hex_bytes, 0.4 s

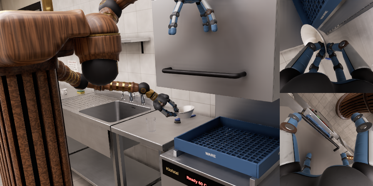R 212 -6 1091, 0 100 0, -67 0 74, 195, tips 0 -110 179, 109 0 179, 0 109 179, -109 0 179. L 204 540 1675, 73 68 6, -40 50 -77, 5, tips 0 13 176, 11 -1 177, 2 -12 177, -9 2 178. Camera 679, -2 22 97, 100 7 0

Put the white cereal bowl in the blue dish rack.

8007FF800800800800000800800800800800800800800800800800800BFC9BD9FE75A984984FFF80680980F800800800800800800800800800
